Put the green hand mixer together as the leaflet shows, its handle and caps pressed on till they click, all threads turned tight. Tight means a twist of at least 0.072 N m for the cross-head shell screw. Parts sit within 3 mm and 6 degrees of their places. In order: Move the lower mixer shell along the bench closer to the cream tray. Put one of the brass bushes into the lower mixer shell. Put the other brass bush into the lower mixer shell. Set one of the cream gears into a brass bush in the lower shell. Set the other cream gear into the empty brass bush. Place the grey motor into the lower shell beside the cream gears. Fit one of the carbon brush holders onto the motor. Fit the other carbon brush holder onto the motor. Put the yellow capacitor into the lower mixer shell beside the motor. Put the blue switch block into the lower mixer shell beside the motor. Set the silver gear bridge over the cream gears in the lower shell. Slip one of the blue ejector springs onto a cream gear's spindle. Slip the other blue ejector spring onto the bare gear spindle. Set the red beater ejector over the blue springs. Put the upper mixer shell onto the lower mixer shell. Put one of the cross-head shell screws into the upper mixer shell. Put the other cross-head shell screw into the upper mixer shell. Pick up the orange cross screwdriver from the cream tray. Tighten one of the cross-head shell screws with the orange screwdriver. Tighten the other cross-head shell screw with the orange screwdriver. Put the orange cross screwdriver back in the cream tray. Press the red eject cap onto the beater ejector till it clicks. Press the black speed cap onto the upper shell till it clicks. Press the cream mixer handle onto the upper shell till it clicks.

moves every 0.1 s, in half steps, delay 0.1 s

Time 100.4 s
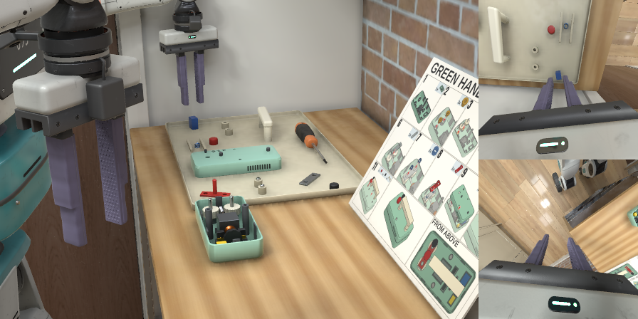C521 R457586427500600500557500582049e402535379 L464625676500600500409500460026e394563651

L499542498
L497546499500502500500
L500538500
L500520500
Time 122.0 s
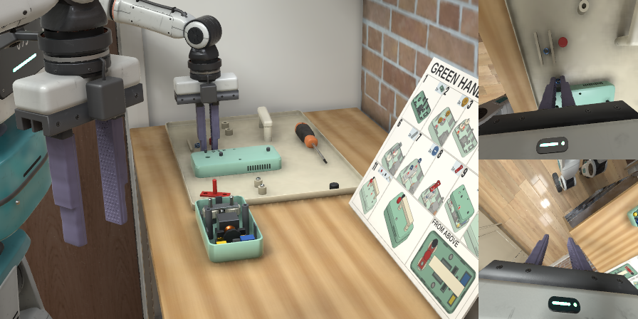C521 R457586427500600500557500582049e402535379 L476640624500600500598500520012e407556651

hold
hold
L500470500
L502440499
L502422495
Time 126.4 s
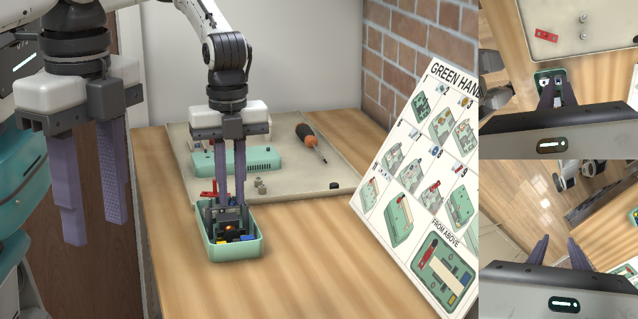C521 R457586427500600500557500582049e402535379 L489633548500600500598500520018e462543614

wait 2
L500474500
L500448504500498500500
L495442531500486500500
L489454561500472500500
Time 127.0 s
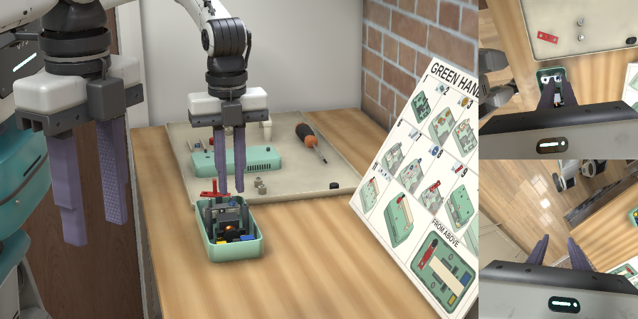C521 R457586427500600500557500582049e402535379 L489626549500600500598500522018e461541615

L485476587500460500500e440490569
L482492604500450500503e427500575
L481500612501446502500
L481502612501448502500
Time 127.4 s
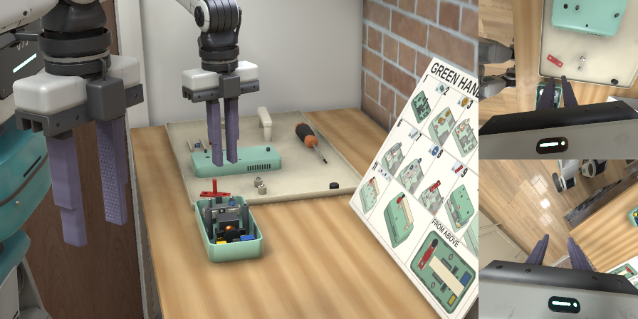C521 R457586427500600500557500582049e402535379 L486621569501600500585500552018e448539630

L481500612501448502500
L481500612501448502500
L482500613502446499500
L482500613502446499500
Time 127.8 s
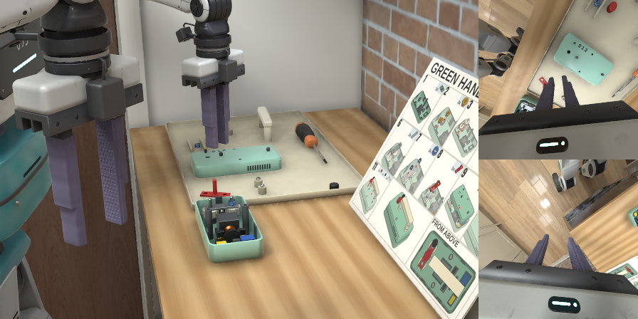C521 R457586427500600500557500582049e402535379 L481621594500600499558501581021e429545644

L481500612503448501500
L481502612501448502500
L482500611501448502500
L481500612503448501503
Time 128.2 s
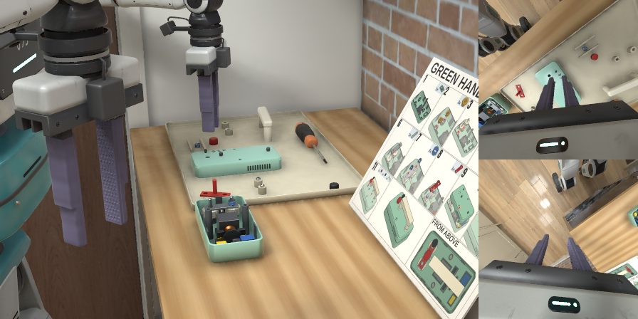C521 R457586427500600500557500582049e402535379 L477621619500600499521501598021e411553650

L483500606503450501500
L484502595503454501500
L490514567502470499500
L495524536502484499500e488512499
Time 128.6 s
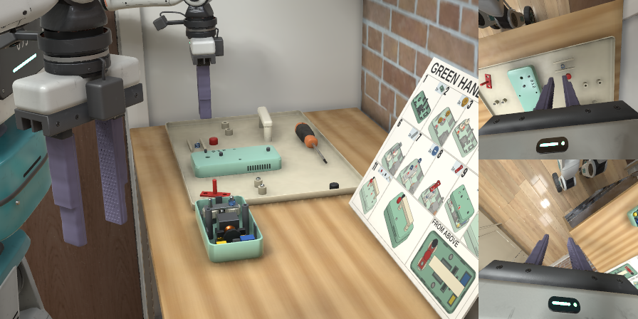C521 R457586427500600500557500582049e402535379 L474622640500600500485500599024e400557651

L498518514
L502506504
L500500500500500500500
hold
L500502500
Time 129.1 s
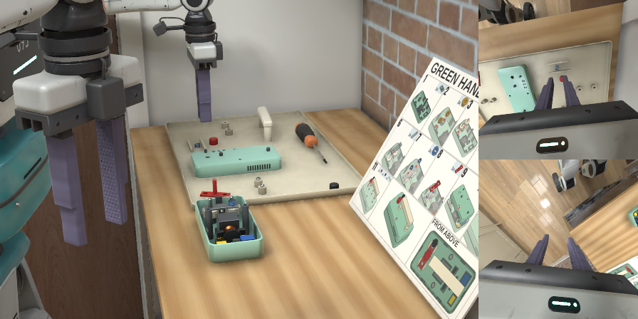C521 R457585427500600500557500582049e402535379 L473625643500600500481500598024e398559651

hold
hold
hold
L494516496
L487532495
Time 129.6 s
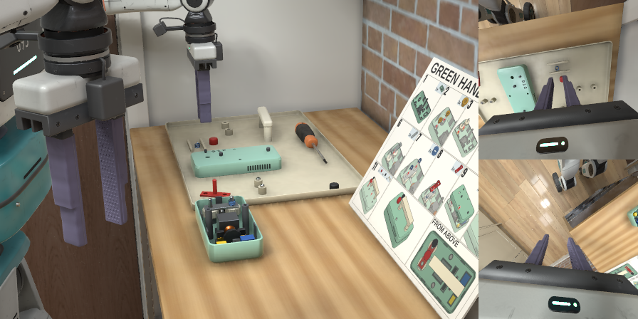C521 R457586427500600500557500582049e402535379 L473625643500600500481500598024e398559651

L480542496
L480544496
L485540496
L492530497
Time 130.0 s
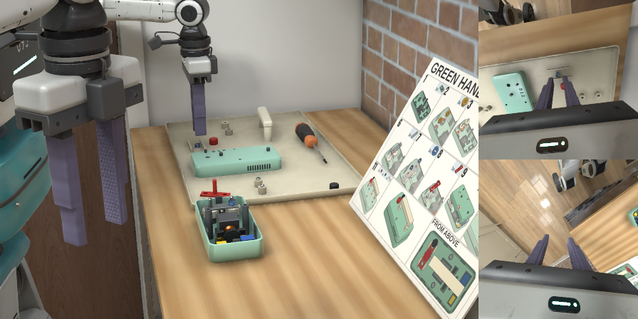C521 R457586427500600500557500582049e402535379 L469633642500600500481500598024e395560651

L497516499
hold
L500500500
hold
hold
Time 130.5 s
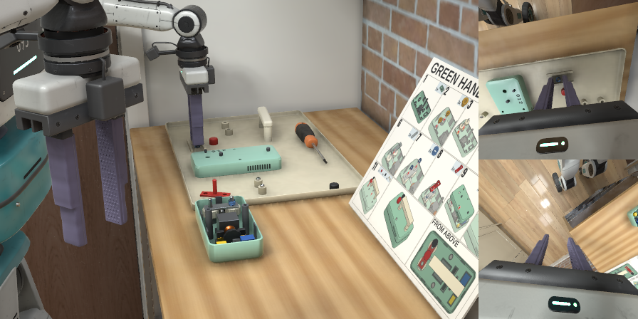C521 R457586427500600500557500582049e402535379 L468638642500600500481500598024e394560651

L500504500
L500510500
L500512500
L500510500
hold
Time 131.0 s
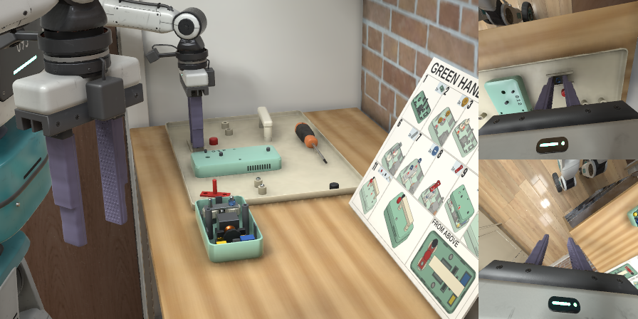C521 R457586427500600500557500582049e402535379 L468639642500600500481500598024e394560651

L500502500
hold
hold
hold
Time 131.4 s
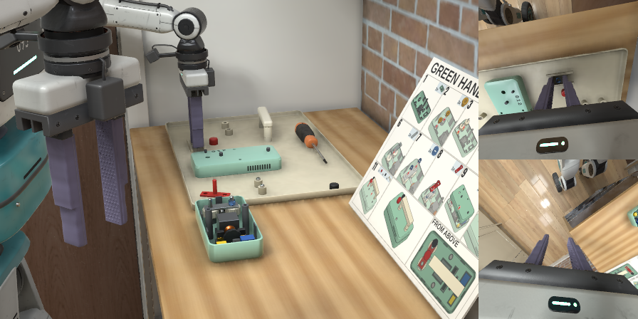C521 R457586427500600500557500582049e402535379 L468639642500600500481500598024e394560651

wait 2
L500492500500500504500
L499484498498500510500
L497488499497500517500
L496496500496500524500
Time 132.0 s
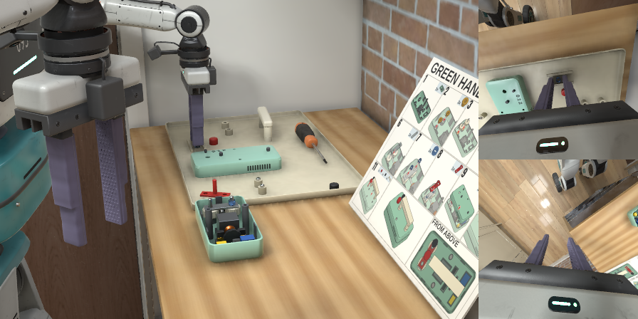C521 R457586427500600500557500582049e402535379 L468637642497600499481500598024e397559651

L493498499494500529500
L495496498494500529500
L497496499495500527500
L497500499495500522500
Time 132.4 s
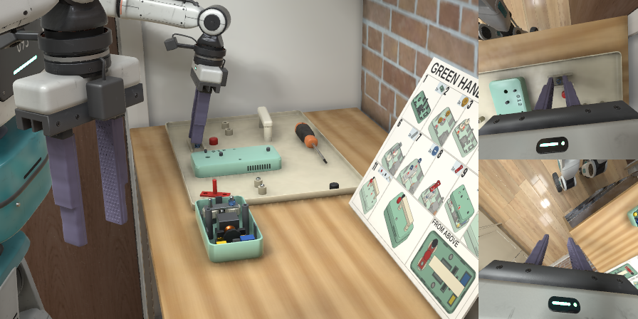C521 R457586427500600500557500582049e402535379 L467636642477597496481500598024e409556650

L497512499497500512500
L498522501
L498516501
hold
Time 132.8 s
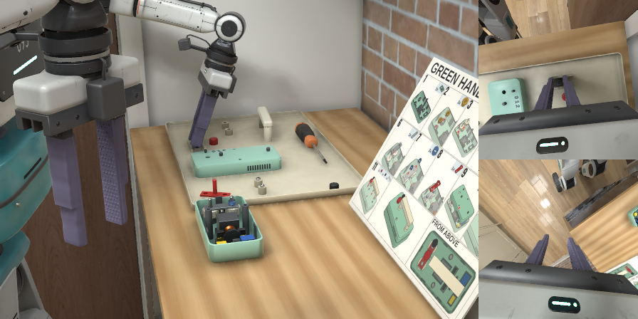C521 R457586427500600500557500582049e402535379 L467638642466594493481500598024e417555649

hold
L500500500500500500476
hold
hold
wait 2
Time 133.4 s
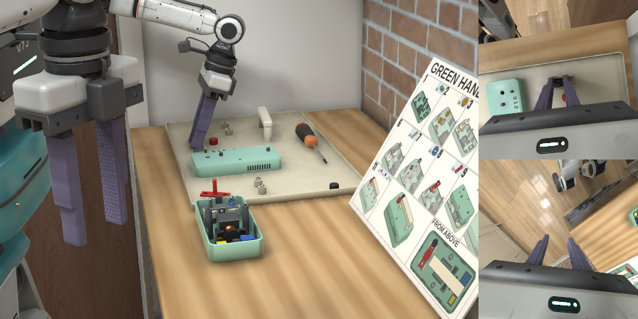C521 R457586427500600500557500582049e402535379 L467639642467594493481500598024e417555649

hold
hold
hold
L500474500
L500444500
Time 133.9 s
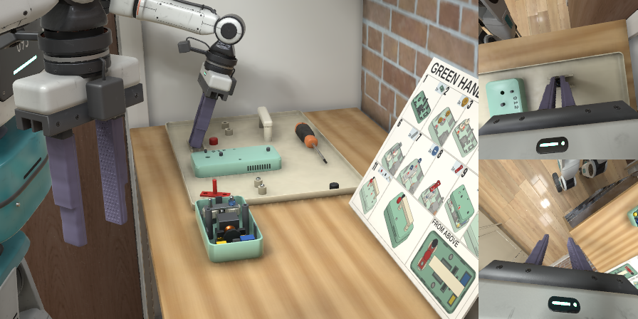C521 R457586427500600500557500582049e402535379 L466639642466594493481500598012e417555649

L501428497
L500426487
L505442455
L511464421
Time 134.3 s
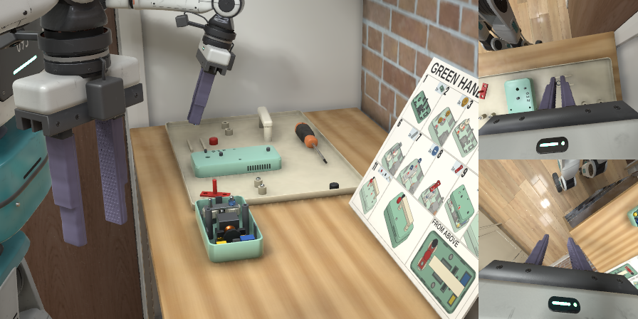C521 R457586427500600500557500582049e402535379 L467623639467594493481500598012e414554649

L514484400e531482490
L513496389
L514498387
L514502387
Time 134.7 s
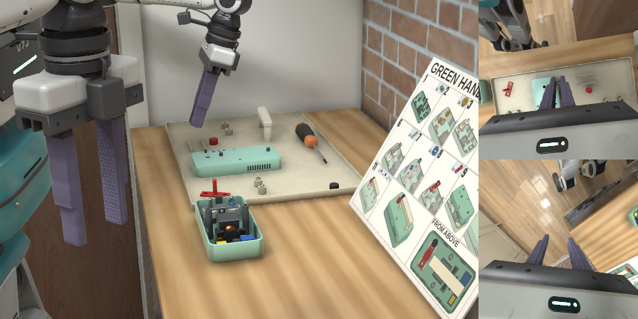C521 R457586427500600500557500582049e402535379 L470620617466594495481499598012e421551647

L514502387
L514500387e562480468
L514500387e564478462
L514500387e566486457
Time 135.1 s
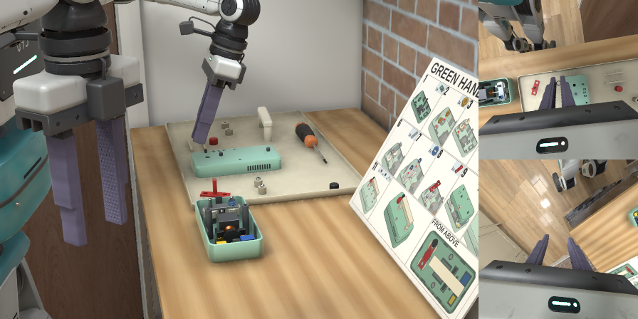C521 R457586427500600500557500582049e402535379 L473620592466594495481499598012e434547642

L514500387e569488449
L514500387e566484444
L516500386
L515500388
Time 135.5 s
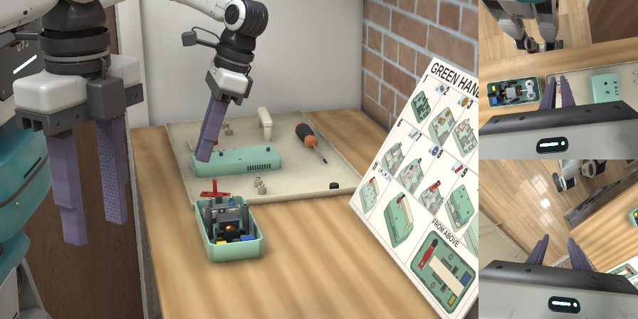C521 R457586427500600500557500582049e402535379 L475620567466594494481499598012e449544630

L513504398
L512512414
L508526447
L504536480e512510483
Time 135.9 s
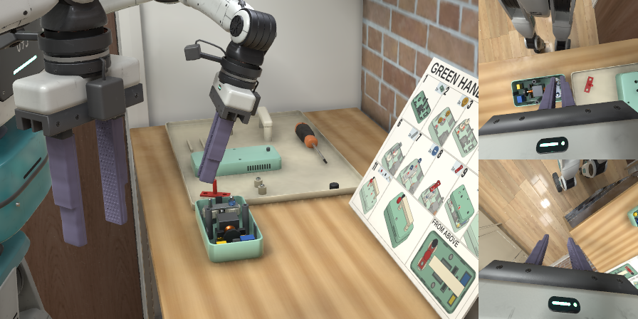C521 R457586427500600500557500582049e402535379 L478622547466594494481499598012e462544615

L501528497
hold
hold
hold
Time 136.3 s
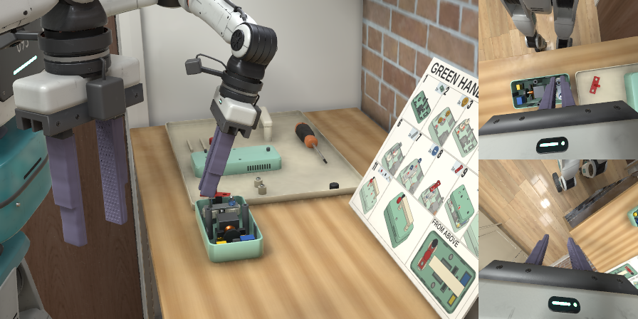C521 R457586427500600500557500582049e402535379 L478626546467594494481500598012e463545613

hold
hold
L500502500
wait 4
L500502500
L498506501
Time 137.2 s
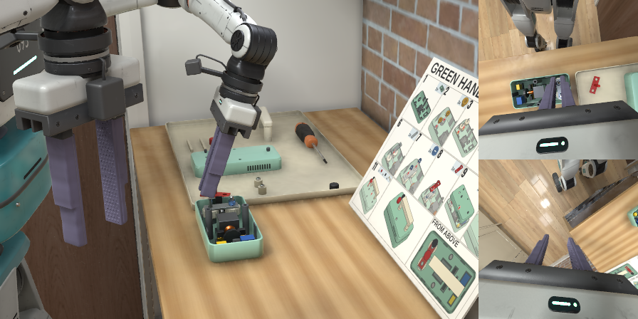C521 R457586427500600500557500582049e402535379 L478627546467594494481500598012e463545613

L498510501
L500510500
L502510499
L500512500
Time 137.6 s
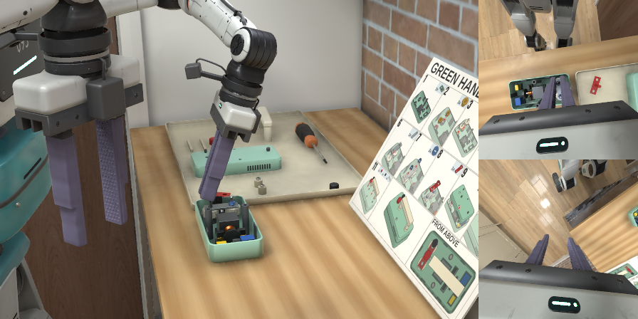C521 R457586427500600500557500582049e402535379 L478629546467594494481500598012e463546613

L500512500
L500512500
L500512500
L500508500500500500510
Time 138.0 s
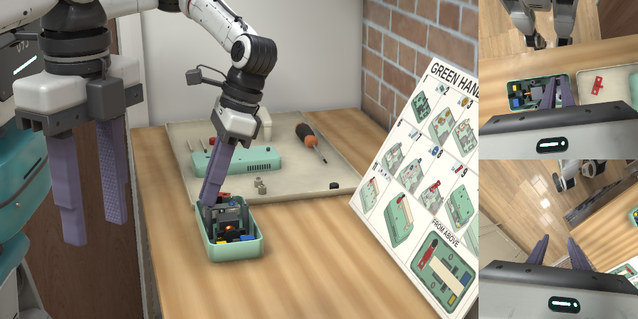C521 R457586427500600500557500582049e402535379 L478631546466594494481500598012e464548612

L500504500500500500506
hold
hold
hold
